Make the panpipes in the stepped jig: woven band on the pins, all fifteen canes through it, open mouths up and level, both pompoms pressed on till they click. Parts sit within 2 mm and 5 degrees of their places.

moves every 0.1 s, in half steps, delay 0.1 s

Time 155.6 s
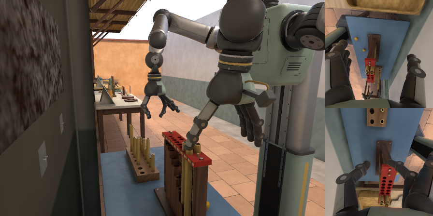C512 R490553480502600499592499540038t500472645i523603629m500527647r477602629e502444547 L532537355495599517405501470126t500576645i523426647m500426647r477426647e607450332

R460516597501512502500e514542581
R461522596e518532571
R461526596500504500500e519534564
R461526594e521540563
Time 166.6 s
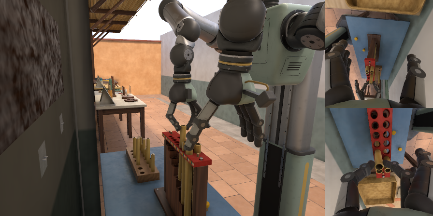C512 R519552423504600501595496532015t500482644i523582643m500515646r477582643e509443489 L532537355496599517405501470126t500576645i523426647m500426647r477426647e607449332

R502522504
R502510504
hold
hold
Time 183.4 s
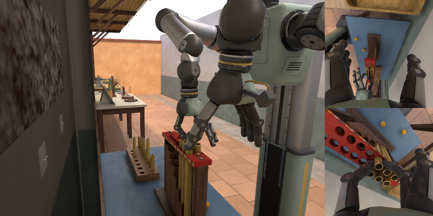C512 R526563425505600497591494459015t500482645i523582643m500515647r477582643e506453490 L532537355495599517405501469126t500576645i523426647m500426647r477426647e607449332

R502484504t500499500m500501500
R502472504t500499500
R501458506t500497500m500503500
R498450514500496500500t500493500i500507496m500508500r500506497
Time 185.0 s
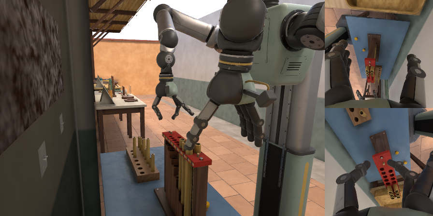C512 R505553470503600499599497510037t500472645i523603629m500526647r477603629e502438533 L532537355495599517405501469126t500576645i523426647m500426647r477426647e607450332

R461518594501476502500e504546592
R462532591501482502500e507558584
R465546583501488502500e508568577
R467556578501492502500e510566561
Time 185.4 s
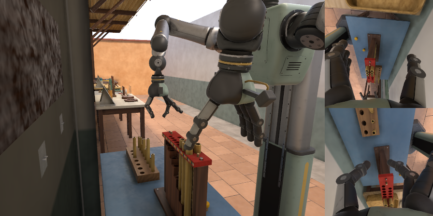C512 R495557490502600499596498529037t500472645i523603629m500526647r477603629e503447555 L532537356495599517405501470126t500576645i523426647m500426647r477426647e607450332

R470564575e512560552
R471568572e514564546
R471570572e517568543
R472570569e516558537 Le495492502
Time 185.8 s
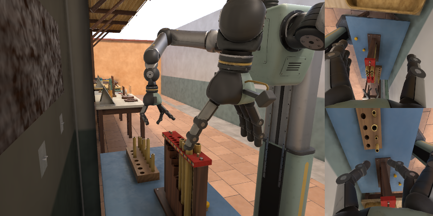C512 R488571506502600499595498533037t500472645i523603629m500527647r477603629e506461568 L532537356495599516405501469126t500576645i523426647m500426647r477426647e607450332

R478568558
R482564543
R492552526
R500532509
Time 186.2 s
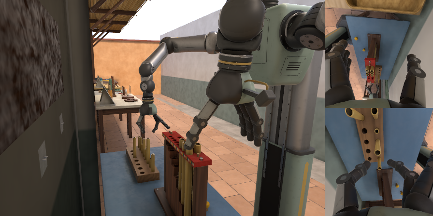C512 R482586519502600499595498533037t500472645i523603629m500527647r477603629e509471574 L532537356496599516405501470126t500576645i523426647m500426647r477426647e607449332

R503514501
hold
hold
hold
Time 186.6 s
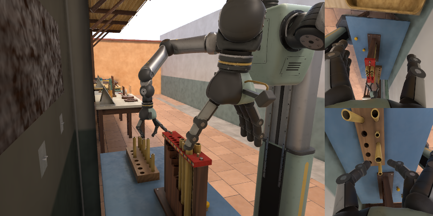C512 R482591520502600499595499533037t500472645i523603629m500527647r477603629e508474574 L532537356496599516405501470126t500576645i523426647m500426647r477426647e607449332

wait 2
R502500499
R501500497
R502498499
hold
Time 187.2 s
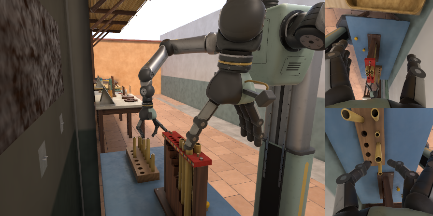C512 R482591519501600499595499532037t500472645i523603629m500527647r477603629e508474573 L532537356496599516405501470126t500576645i523426647m500426647r477426647e607449332

hold
hold
R501512502t500504500m500496500
R502526504501502502500t500507500m500492500
R502530504t500510500m500489500
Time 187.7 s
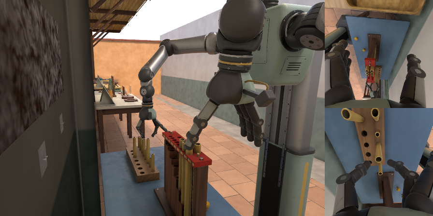C512 R482592519501600499595499532034t500473645i523603629m500525647r477603629e508475573 L532537356496599516405501470126t500576645i523426647m500426647r477426647e607449332

R501526502500500500500t500503500m500498500
R503516501t500505499i500497502m500493498r500498501
Rt500501500i500501500m500498500r500499500
Rt500505500m500495500r500501499
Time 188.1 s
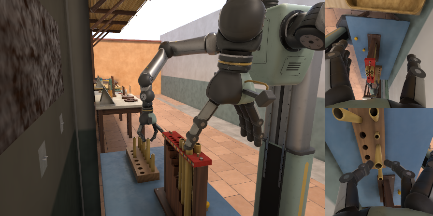C512 R482597520501600500595499532021t500479645i523602630m500518647r477602630e507477571 L532537356496599516405501469126t500576645i523426647m500426647r477426647e607449332

hold
Rt500503499i500499501m500496498r500500501
R501498502t500504498i500495504m500492496r500494505
R501488502i500494505
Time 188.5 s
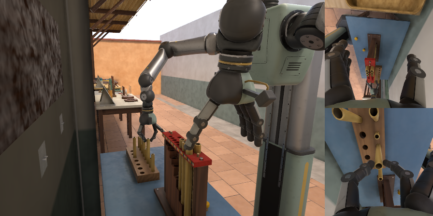C512 R482597520501600500595499532016t500482645i523602629m500516647r477603629e507477572 L532537356496599516405501470126t500576645i523426647m500426647r477426647e607449332

R501472502t500506498i500494505m500491497r500493506
R502446499i500494505m500492498r500496503
R504422498i500494505
R507408490i500493505
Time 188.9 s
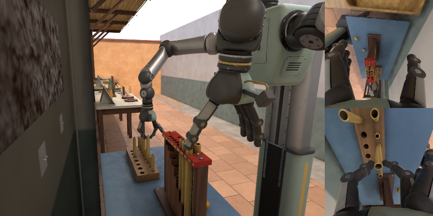C512 R481591520501600499595499532015t500482645i523596635m500515646r477593637e508474574 L532537356496599516405501470126t500576645i523426647m500426647r477426647e607449332

R512404477i500493504r500498501
R519408459r500497502
R525416443i500495503r500496502
R526422436i500495503r500496502
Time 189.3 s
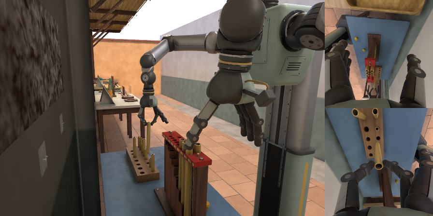C512 R484571515501600499595499532015t500482645i523587640m500515646r477591639e510466576 L532537356496599516405501469126t500576645i523426647m500426647r477426647e607449332

R527424433e478456455
R529424432r500496502e480438450
R530424434r500495502e485426441
R530424434e489426441
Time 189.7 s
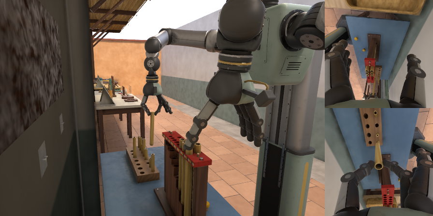C512 R489555500501600500595499532015t500482645i523583643m500515646r477586641e506456567 L532537356496599516405501470126t500576645i523426647m500426647r477426647e607449332

R530424434e493436440
R530424434e500432441
R530424434e505436441
R529422432e505446443
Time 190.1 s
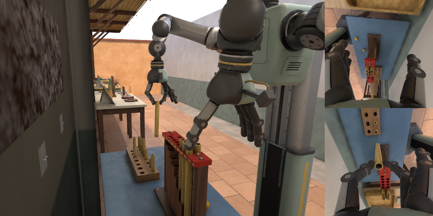C512 R496538486501600500595499532015t500482645i523583643m500515646r477582643e505441555 L532537355496599516405501470126t500576645i523426647m500426647r477426647e607449332

R529430432e510446439
R530444425e513444426
R534460415e507458416
R533480407e499482409
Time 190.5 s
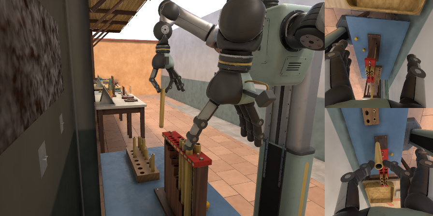C512 R502523470501600500595499532015t500482645i523583643m500515646r477582643e508428541 L532537356496599516405501470126t500576645i523426647m500426647r477426647e607449332

R532496405e495498404
R532504405e498506402
R532504405e505506404
R531504412e511508410
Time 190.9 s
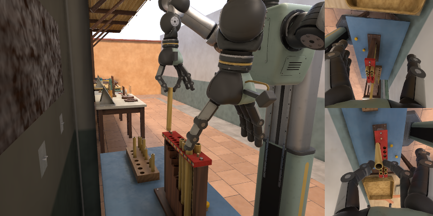C512 R510522446501600501595499532015t500482645i523583643m500515646r477582643e509426515 L532537355496599516405501469126t500576645i523426647m500426647r477426647e607449332

R530502423e513508420
R522502446
R513500470
R506498489
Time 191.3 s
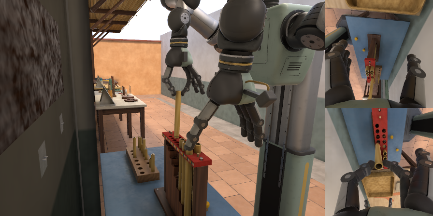C512 R515523432501600501595499532015t500482645i523583643m500515646r477582643e511426504 L532537355495599517405501469126t500576645i523426647m500426647r477426647e607449332

R502498499
hold
hold
hold
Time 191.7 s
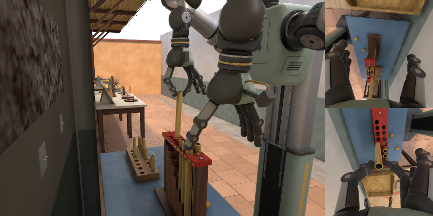C512 R516523430501600500595499532015t500482645i523583643m500515646r477582643e512427502 L532537356496599516405501470126t500576645i523426647m500426647r477426647e607449332

hold
hold
R501498506
hold
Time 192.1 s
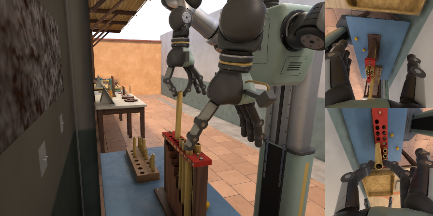C512 R516523430501600500595499532015t500482645i523583643m500515646r477582643e512427502 L532537355496599517405501469126t500576645i523426647m500426647r477426647e607449332

R502498505
hold
hold
R504506498501500497500
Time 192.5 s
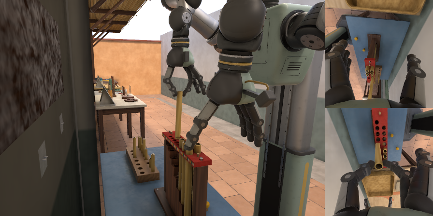C512 R516522430501600500595499532015t500482645i523583643m500515646r477582643e511427502 L532537355496599516405501470126t500576645i523426647m500426647r477426647e607449332

R504512494500500496500
R504516494500500496500
R503514497
R503508501
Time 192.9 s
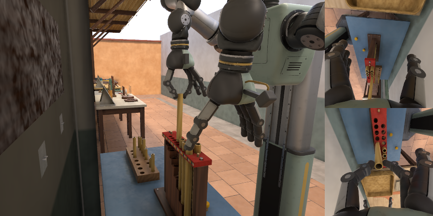C512 R516525429503600501595497532015t500482645i523583643m500515646r477582643e511429501 L532537355495599517405501469126t500576645i523426647m500426647r477426647e607449332

R502502504500500500500
hold
hold
R502500504
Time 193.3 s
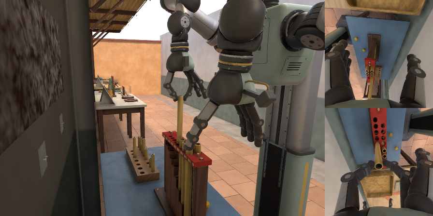C512 R516526429504600501595496532015t500482645i523583643m500515646r477582643e511430500 L532537355496599516405501470126t500576645i523426647m500426647r477426647e607449332

R501502502
R501508502
R502512504
R503514503
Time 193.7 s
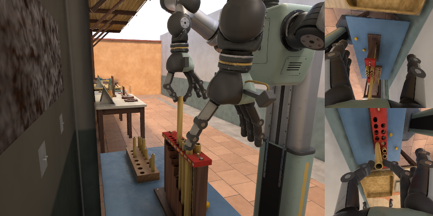C512 R516527428504600501595496532015t500482645i523583643m500515646r477582643e510430500 L532537355495599517405501470126t500576645i523426647m500426647r477426647e607449332

R503516503500500500500
R502528504
R502542504
R501558502
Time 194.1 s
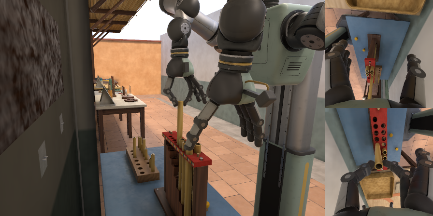C512 R516532429504600501595496532015t500482645i523583643m500515646r477582643e509433499 L532537355495599516405501470126t500576645i523426647m500426647r477426647e607449332

R502570504
R503574503e491542480
R503570503
R503556503
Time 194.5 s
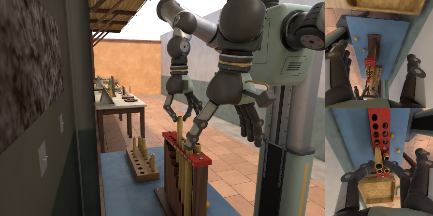C512 R517546429504600502595496532015t500482645i523583643m500515647r477582643e507441495 L532537355496599516405501469126t500576645i523426647m500426647r477426647e607449332

R503542503
R502530504
R501520502
R501510502
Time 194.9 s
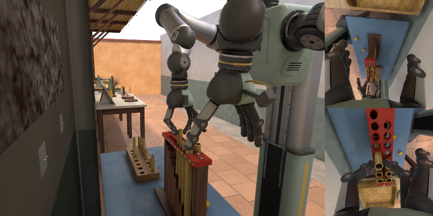C512 R517557428504600501595496532015t500482645i523583643m500515647r477582643e506448493 L532537355495599516405501470126t500576645i523426647m500426647r477426647e607449332

hold
hold
R501496506499500498500
hold
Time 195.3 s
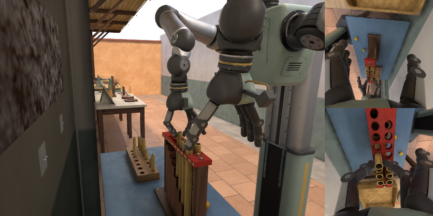C512 R517558428504600501595496532015t500482645i523583643m500515647r477582643e505449493 L532537355495599517405501470126t500576645i523426647m500426647r477426647e607449332

R500498504
hold
R502500504502500499500
hold
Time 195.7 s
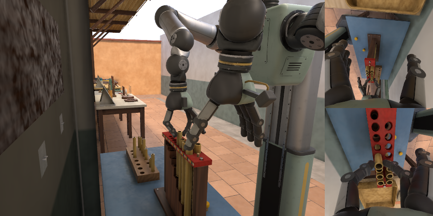C512 R516558429505600501595495532015t500482645i523583643m500515647r477582643e505449494 L532537355496599516405501470126t500576645i523426647m500426647r477426647e607449332

R502498504500500500500
hold
hold
R501500502
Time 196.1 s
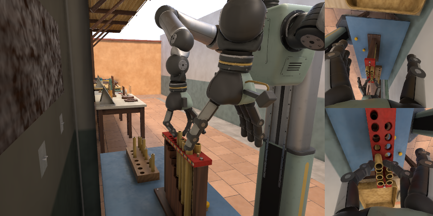C512 R516558429505600502595495532015t500482645i523583643m500515647r477582643e505449493 L532537355496599517405501469126t500576645i523426647m500426647r477426647e607449332

R503504501
R503508501
R501512502
R502518504
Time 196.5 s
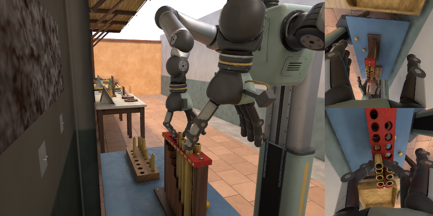C512 R516559429505600502595495532015t500482645i523583643m500515647r477582643e505450493 L532537355496599516405501470126t500576645i523426647m500426647r477426647e607449332

R502520504
R501514502
hold
hold
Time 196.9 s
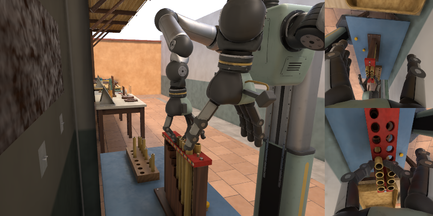C512 R516563429505600502595495532015t500482644i523583643m500515647r477582643e505452492 L532537355496599516405501469126t500576645i523426647m500426647r477426647e607449332

R503498503t500503499m500493497
R502496504t500501500m500498499
Rt500499500m500501500
R501492502
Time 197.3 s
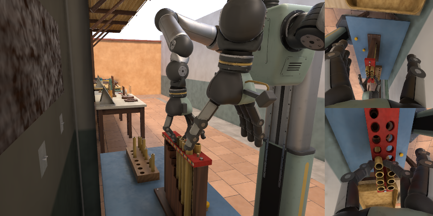C512 R516563429505600502595495532017t500482645i523583643m500516647r477582643e505452492 L532537355496599517405501470126t500576645i523426647m500426647r477426647e607449332

R503482501t500499500m500501500
R502470504t500499500m500501500
R500458509500502500500t500497500m500503500
R495452518500504500500t500493500i500507496m500507500r500507496
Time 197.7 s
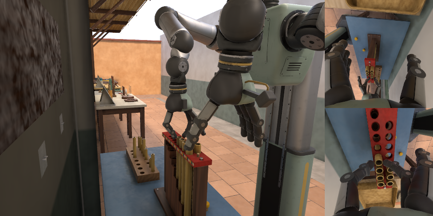C512 R516558429505600502595495532019t500481645i523583643m500517647r477582643e505450493 L532537355496599517405501470126t500576645i523426647m500426647r477426647e607449332

R487464534500510500500t500492500i500513492m500509500r500511494e495474533
R478484554500518500500i500513491r500512493e488486547
R466496572499526503500i500512491r500513492e481496565
R458500588499532503500i500508493m500501500r500510492e479500581
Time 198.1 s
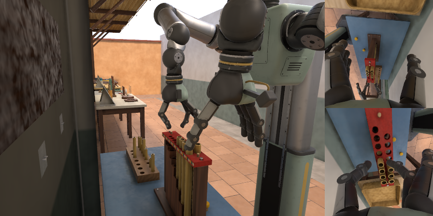C512 R512552437505600501597495522034t500473645i523594636m500526647r477593637e504445501 L532537355495599517405501470126t500576645i523426647m500426647r477426647e607449332

R457500596501534502500i500506495r500507494
R456500598501534502500r500504497
R456498598501534502500i500502498r500503498
R455498596501534502500
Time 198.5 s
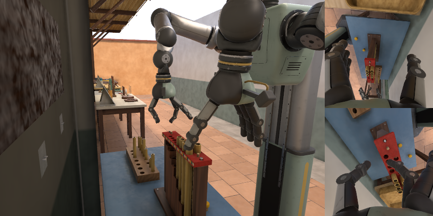C512 R502553457503600500600497496036t500472645i523601630m500526647r477602629e499445521 L532537356496599517405501470126t500576645i523426647m500426647r477426647e607449332

R454500599501534502500e506500587
R454502599501534502500
R455510596499530503500
R457520596501524502500
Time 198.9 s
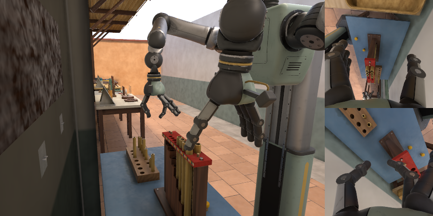C512 R491553478502600499596498471036t500472645i523602629m500526647r477603629e500445541 L532537355495599517405501470126t500576645i523426647m500426647r477426647e607449332

R456530594501516502500
R457540591500510500500e512542567
R460548588e512552562
R461552585501502502500e514556555
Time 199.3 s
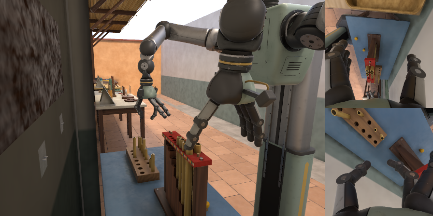C512 R481561497501600499592498461036t500472645i523602629m500526647r477603629e503452558 L532537355495599517405501470126t500576645i523426647m500426647r477426647e607449332

R461554585
R462554582
R464554582e513546529
R464554582
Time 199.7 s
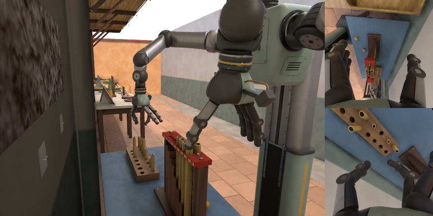C512 R472573515501600499592499460036t500472645i523602629m500526647r477603629e506462569 L532537356495599516405501470126t500576645i523426647m500426647r477426647e607449332

R463556584
R461554581
R469556568e502540505
R478556554e500542500
